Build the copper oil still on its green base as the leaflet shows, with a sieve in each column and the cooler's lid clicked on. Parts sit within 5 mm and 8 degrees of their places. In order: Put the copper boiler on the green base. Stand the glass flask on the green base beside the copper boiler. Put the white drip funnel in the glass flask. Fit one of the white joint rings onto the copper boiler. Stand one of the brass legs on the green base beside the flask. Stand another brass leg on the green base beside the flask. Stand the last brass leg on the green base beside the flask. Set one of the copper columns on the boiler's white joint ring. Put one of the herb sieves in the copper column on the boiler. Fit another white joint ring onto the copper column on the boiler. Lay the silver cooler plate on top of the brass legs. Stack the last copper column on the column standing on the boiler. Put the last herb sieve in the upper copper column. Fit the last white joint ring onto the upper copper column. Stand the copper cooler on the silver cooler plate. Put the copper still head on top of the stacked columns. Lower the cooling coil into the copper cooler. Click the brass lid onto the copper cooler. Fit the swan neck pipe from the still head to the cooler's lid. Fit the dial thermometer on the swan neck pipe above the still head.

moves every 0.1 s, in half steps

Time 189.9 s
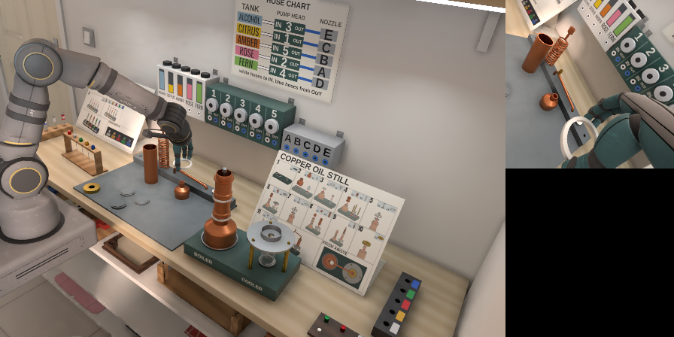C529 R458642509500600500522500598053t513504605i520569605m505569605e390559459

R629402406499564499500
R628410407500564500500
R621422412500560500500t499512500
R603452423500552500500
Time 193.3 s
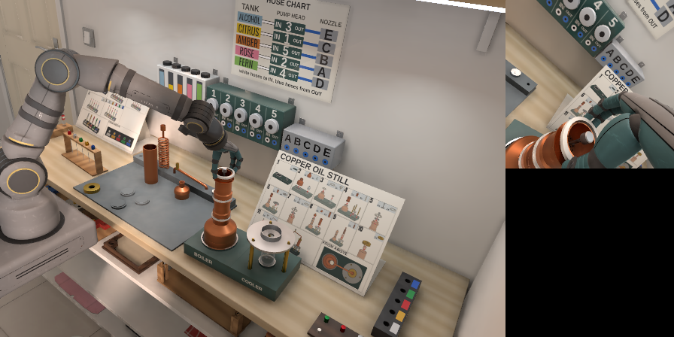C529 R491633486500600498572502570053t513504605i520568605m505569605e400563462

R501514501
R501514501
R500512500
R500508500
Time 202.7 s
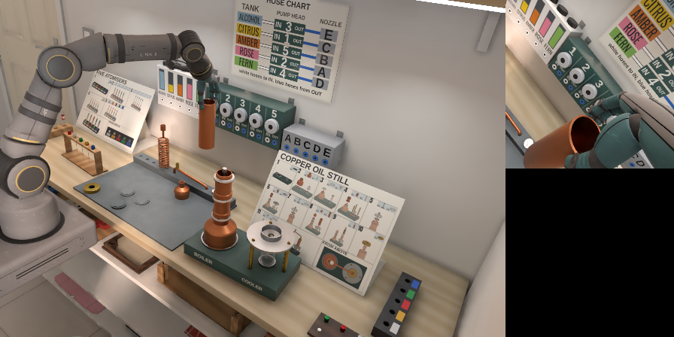C529 R476599530500600500551500586046t513510605i520568606m505568605e395564470

R617414377500546500500
R619438368500548500500
R619460362500548500500
R620488358500550500500
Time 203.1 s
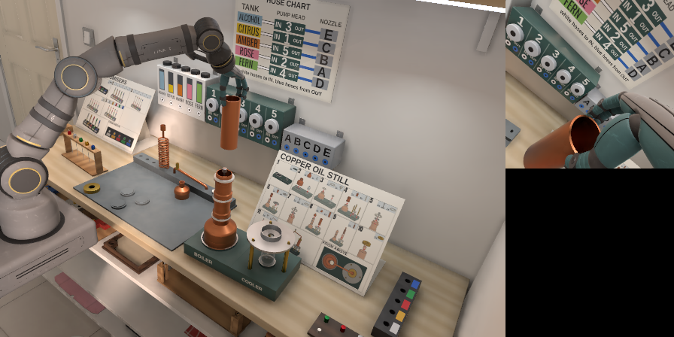C529 R495590509500600500571500570046t513510605i520568606m505568605e406568469

R617512355499550499500
R613538354499548499500
R605560355499548499500
R596582361500546500500
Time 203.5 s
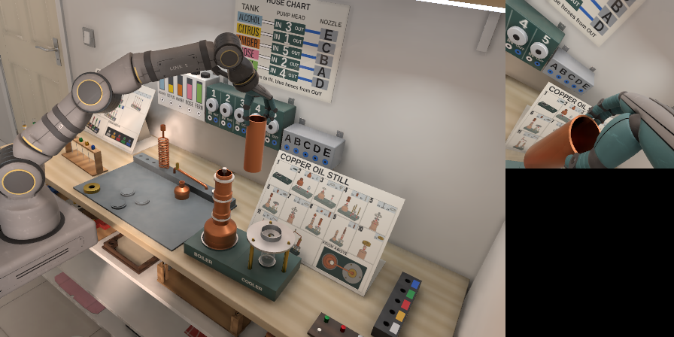C529 R512596486500600500587500549046t513510605i520568606m505568605e417575464

R587598369501542499500
R578616379500538497500e532530485
R567626394499534499500e528532493
R549620421499526499500e521526500
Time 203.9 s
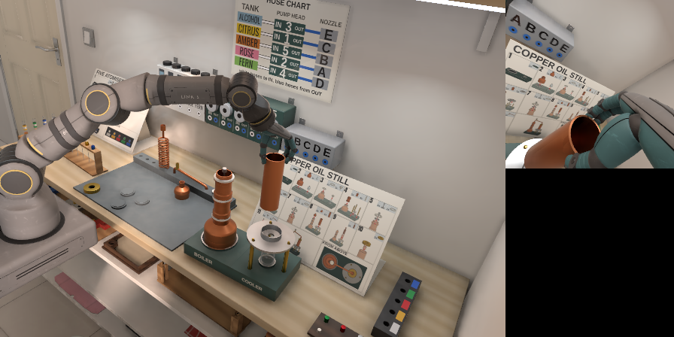C529 R524614468500600500595500530046t513510605i520568606m505568605e423581460

R531602447499518499500e513518503
R514566472
R505534488t502520497
hold
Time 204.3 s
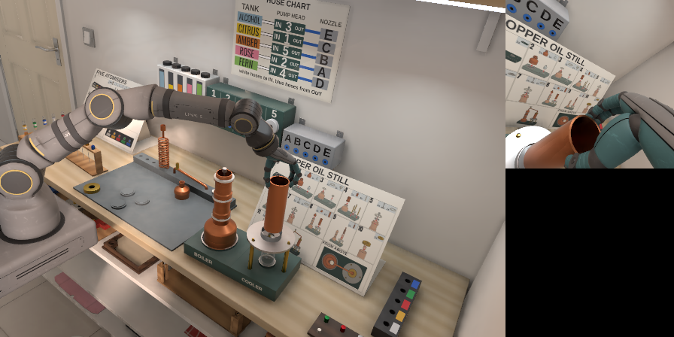C529 R527625462500600500597500525046t513510605i520568606m505568605e425583461

hold
R499500501
hold
hold
hold
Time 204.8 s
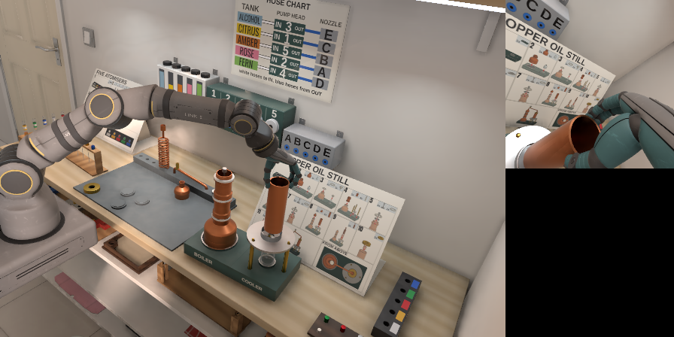C529 R527625463500600500597500524046t513510605i520568606m505568605e425583461

R500500500501500501500
R501504499503500503500
R501510499
R500512500
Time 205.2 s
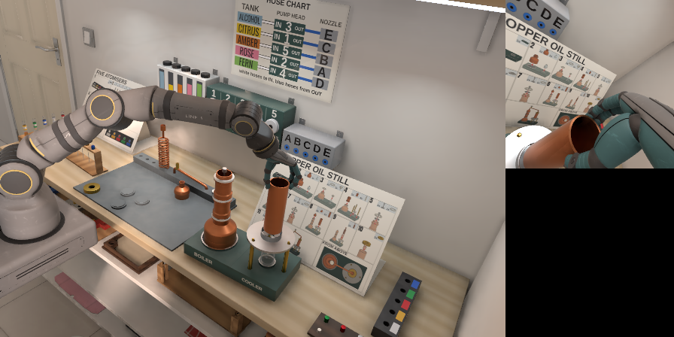C529 R527626462499600501597500524046t513510605i520568606m505568605e425584460

R500512500
R499512501
R499512501
R499512501
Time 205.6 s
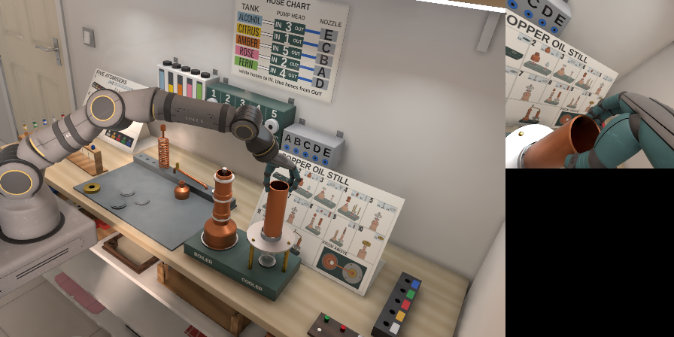C529 R527628462499600501597501525046t513510605i520568606m505568605e425584460

R500512500
R500512500
R500514500
R499512499
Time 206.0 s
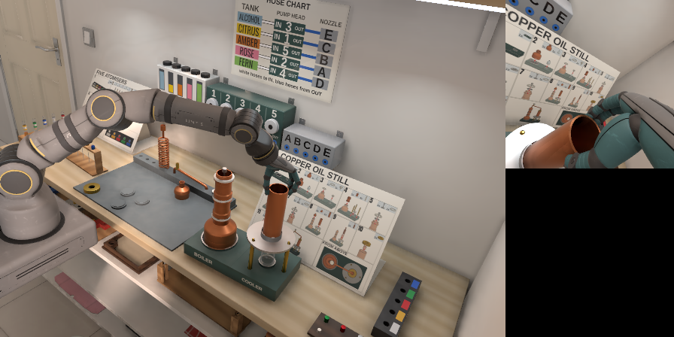C529 R527631462499600501597501524046t513510605i520568606m505568605e425584461

R499508501
hold
hold
hold
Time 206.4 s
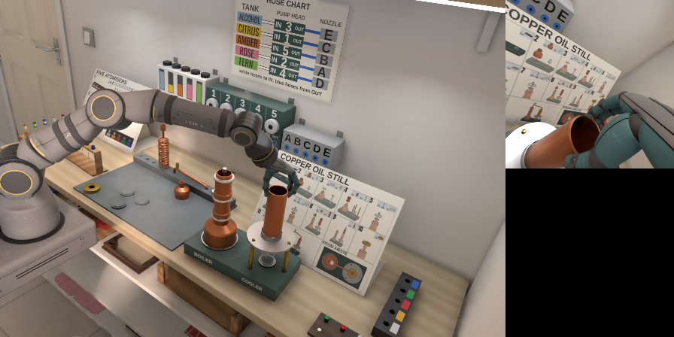C529 R527632462499600501597500525046t513510605i520568606m505568605e425584461

hold
hold
hold
R497500500
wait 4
R500502500t500510499i500495499m500495499
Rt499500500i500499500m500499500
Rt500499500i500501500m500501500
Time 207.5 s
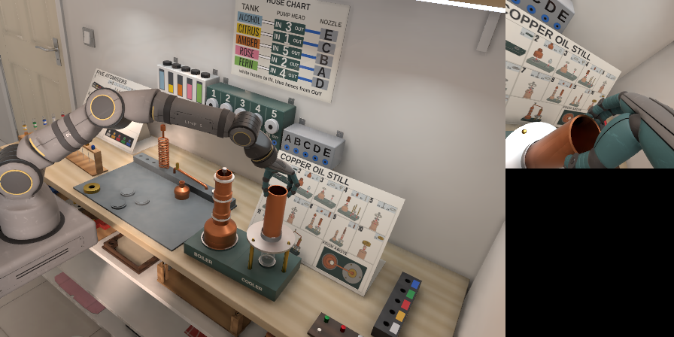C529 R527632462499600501597500524048t513508605i520569605m505568605e425583461

Rt500499500i500502500m500502500
Rt500499500i500502500m500503500
Rt500498500i500503500m500503500
Rt500493500i500507500m500507500
Rt500494500
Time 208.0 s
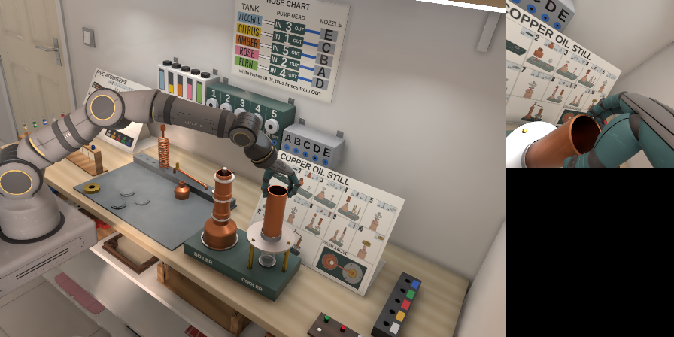C529 R527632462499600501597501524055t513506605i520573606m506573605e425583461

hold
hold
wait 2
R497470503500498500500t500505500i500495500m500494500
R493440507500496500500t500510500i500489500m500489500
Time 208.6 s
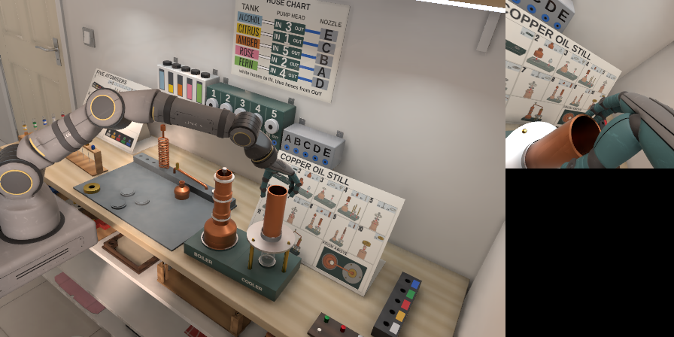C529 R527632462499600501597501525062t513502605i520577605m506576605e425583461

R480418522500490500500t500511500i500488500m500488500
R466418542500482500500t500510500i500489500m500493500
R439442572500470500500t500504500i500495500m500495500
R418468598500458500500t500503500i500497500m500497500
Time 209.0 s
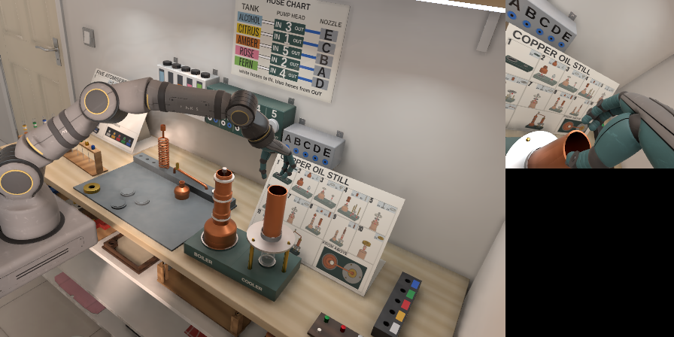C529 R523620468499600501595500533039t513513605i520563606m505565605e421579461

R400492619500448500500t500503500
R389506631500442500500t500504499i499496499m500498499
R384518637500438500500t500502500i500499500m500499500
R382526639500438500500
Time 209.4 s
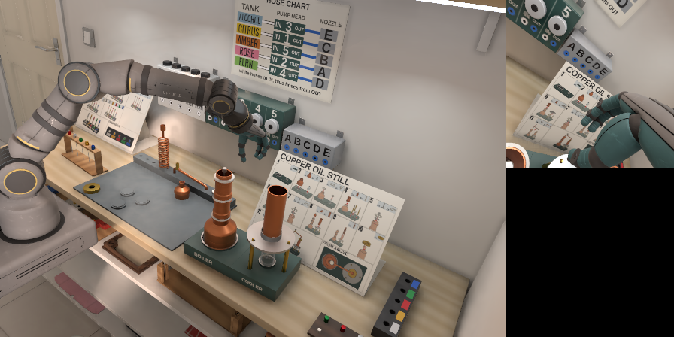C529 R506619487500600501581499559033t513517604i520561605m505562605e409569464

R385544636500440500500
R389562631500442500500e461482517
R397584622500446500500
R404602615500450500500
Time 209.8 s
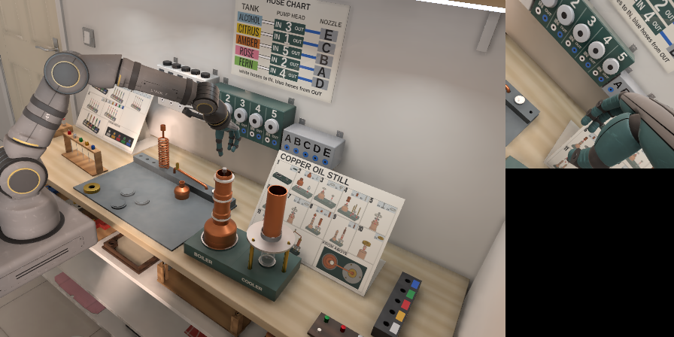C529 R489628508501600501558499581034t513516605i520562605m505562605e402565466

R409618606501452501500
R413626602500454503500
R414630600500456500500
R414630600500456500500
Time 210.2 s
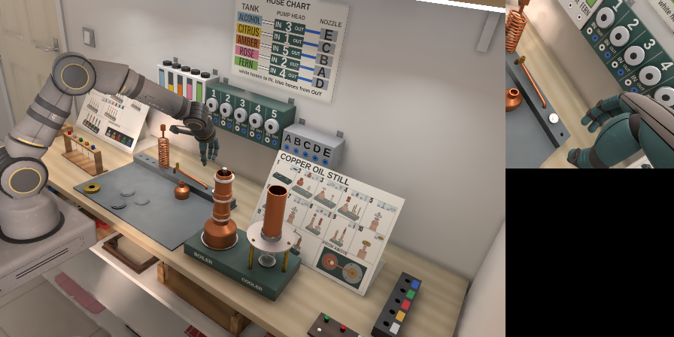C529 R475647525500600500535500594033t513516605i520562605m505562605e403568470

R411624603500454500500
R410616607500454500500
R409608609500452500500
R410602607500454500500
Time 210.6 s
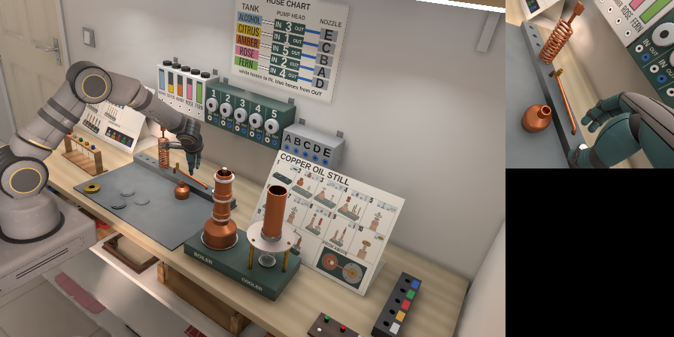C529 R460666542500600500511500599033t513516605i520562605m505562605e408575478

R427592585501462499500
R450580557503474500500
R472554531
hold
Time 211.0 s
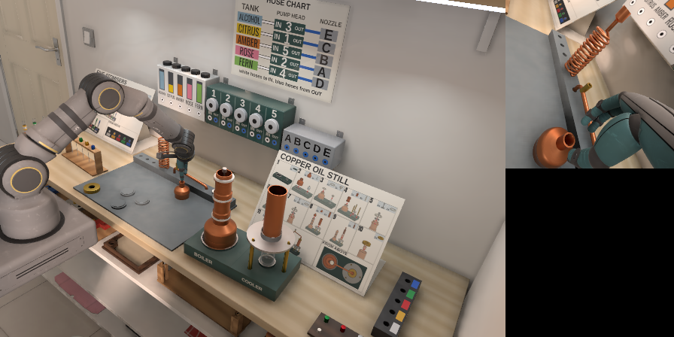C529 R451680553500600500494500600033t513516605i520562605m505562605e412584484

R496510504500498500500
hold
hold
hold
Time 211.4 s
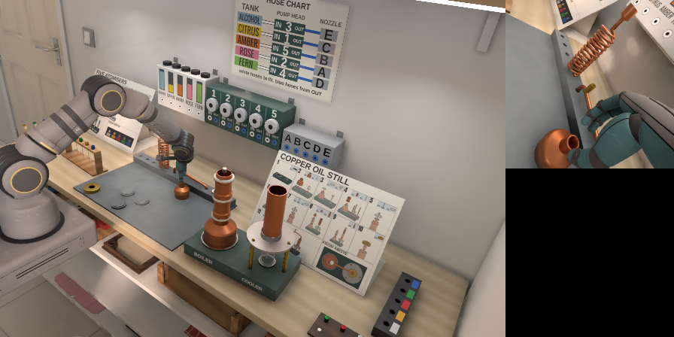C529 R450681554500600500493500600033t513516605i520562605m505562605e412585485

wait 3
R501498499
hold
hold
R501514499
R501528499e506516508
R501538499
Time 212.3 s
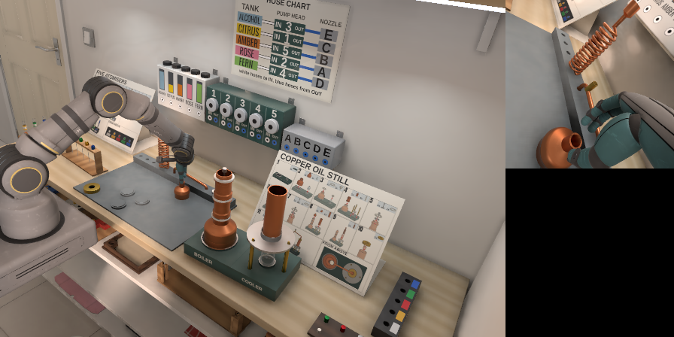C529 R450684553500600500493500600033t513516605i520562605m505562605e413585485

R500540497
R500528500
hold
hold
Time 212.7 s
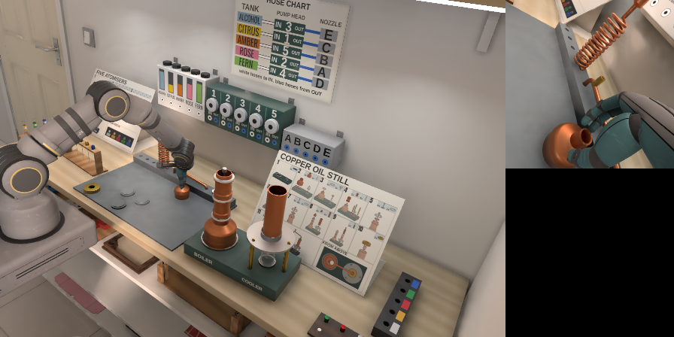C529 R450688553500600500493500600033t513516605i520562605m505562605e414588486

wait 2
Rt500503500i500496500m500497500
Rt500505500i500494500m500495500
Rt500506500m500495500
Rt500505500i500494500m500495500
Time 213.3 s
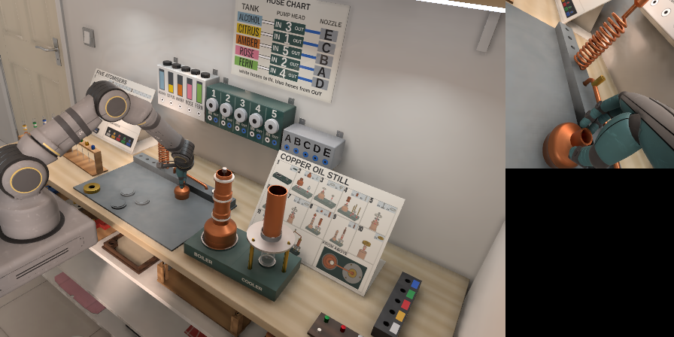C529 R450688553500600500493500600025t513520605i520557606m505558605e415589486

Rt500505500i500494500m500495500
Rt500505500i500494500m500495500
Rt500505500i500494500m500495500
Rt500500499i500498500m500495500
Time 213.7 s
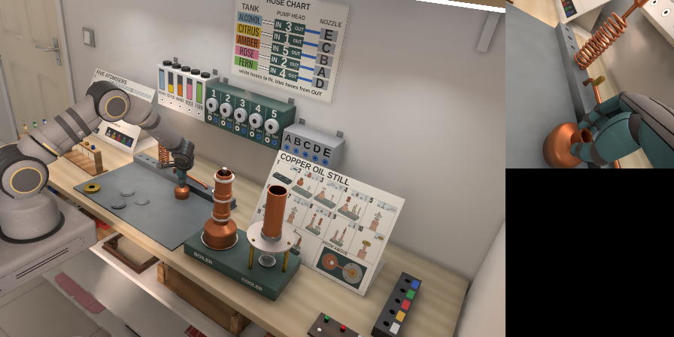C529 R450688553500600500493500600016t513524605i521552606m505552605e415588486

Rm500495500
Rt500507499i499496499m500498499
Rt501513497i499494498m500498498
Rt501514497
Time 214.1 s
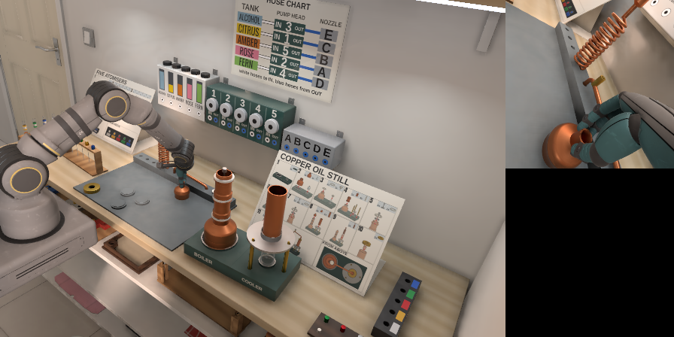C529 R450688553500600500493500600015t513523605i521550606m505550606e415589486

Rt501512497m500497498
Ri498494498
Ri498493498m499496498
hold
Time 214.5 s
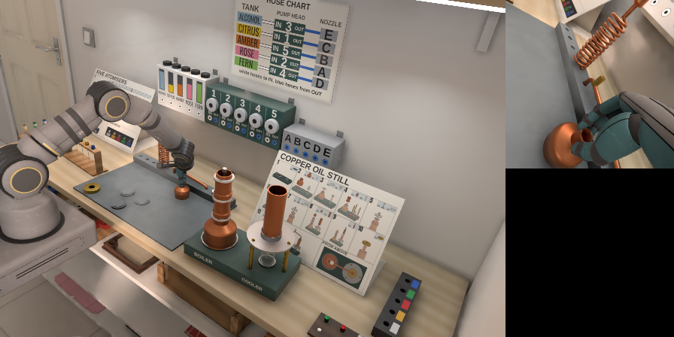C529 R450688553500600500493500600014t512525605i521551606m506551605e415589486

hold
R501474499t502512497
R501448496m500496499
R512414481500506500500i498492497
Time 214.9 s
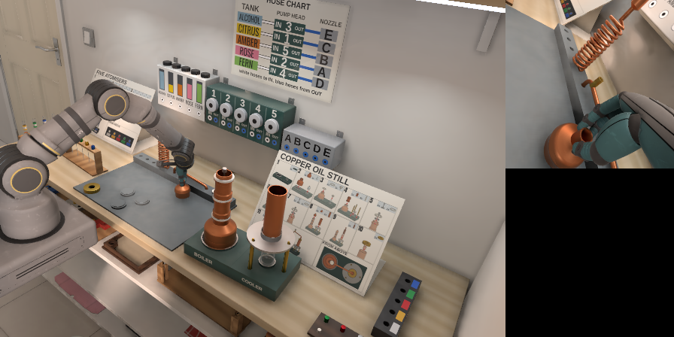C529 R451685553500600500493500600013t513525605i521551606m505551605e414587486

R522392460500514500500
R540380434500524500500t502513496i498491497m500495498
R551376412500532500500t502514496
R559374400500536500500
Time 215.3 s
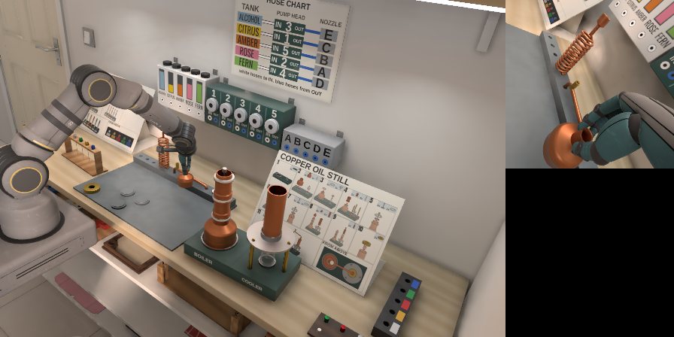C529 R454670547501600500501500600013t513525605i520551606m505551605e408575479

R562372394499538501500
R562370394499538501500
R562368397499538501500
R560366399499536501500
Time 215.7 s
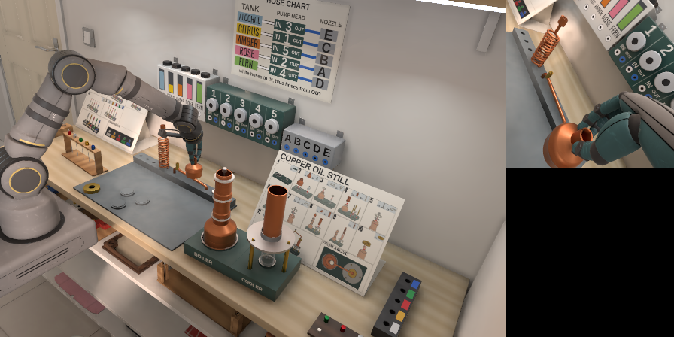C529 R464650531500600500521500598013t513526605i520551606m505551605e400565469

R560364399500536500500
R562366397500538500500
R563372393500540500500
R565380387499542501500
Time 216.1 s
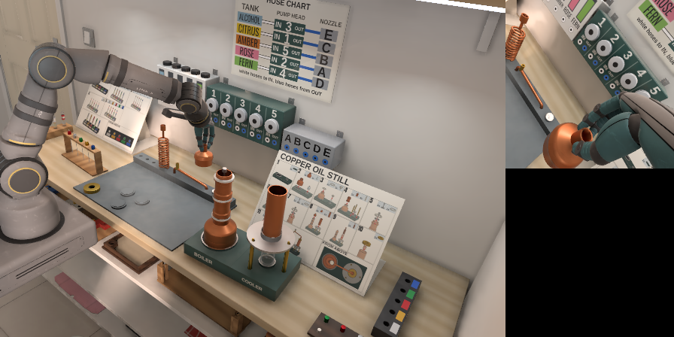C529 R473629515501600501540499592013t513526605i520551606m505551605e395561462

R569390382499542501500
R571406381499544501500
R568426387500542500500
R556462403500536500500
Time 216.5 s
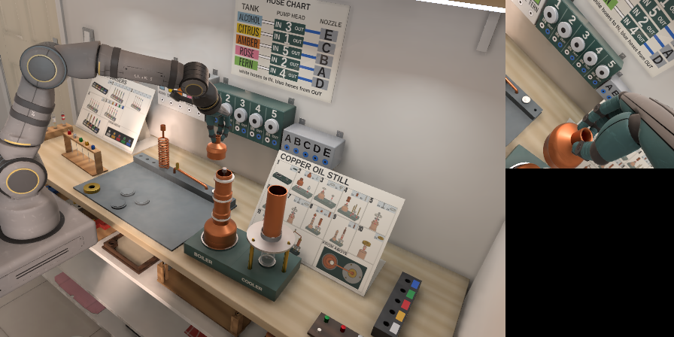C529 R485611494500600500563500578013t513526605i520551606m505551605e395560458

R544498427500526500500
R527532454499516499500
R514550478
R505542491
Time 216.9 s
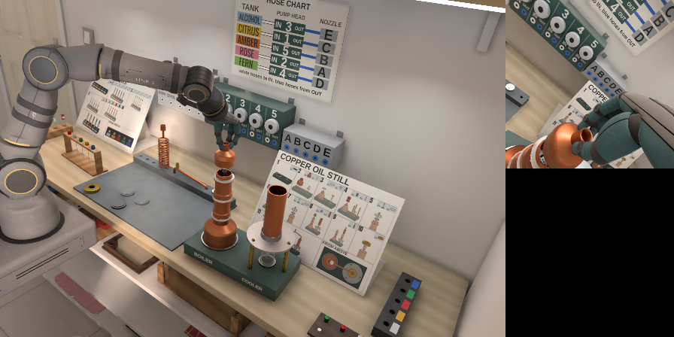C529 R491613485500600500571500570013t513526605i520551606m505551605e397561457

R503526497500502500500
hold
hold
hold
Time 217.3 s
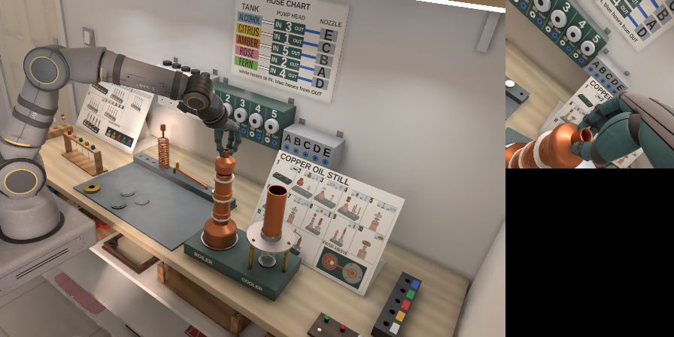C529 R491616484500600500572500570013t513526605i520551606m505551605e397561458

hold
hold
hold
R500500503
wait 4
R500502500
R501506501503500500500
